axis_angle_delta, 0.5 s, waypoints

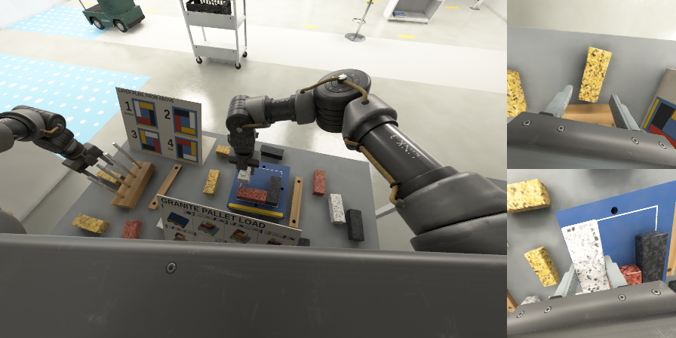R 471 48 126, 0 0 -100, -15 -99 0, 45. L 472 679 87, 0 -1 -100, 94 -35 0, 68. Base. Camera 119 4 724, 52 2 -86, 4 -100 0

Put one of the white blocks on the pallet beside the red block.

right position: 0.0 0.0 0.2; rotation: -0.17 -0.93 0.34 0.1; gripper: 3.5
left position: 0.0 0.6 -1.5; rotation: 0.51 -0.85 0.15 0.4
base: 0.0 0.0 0.0
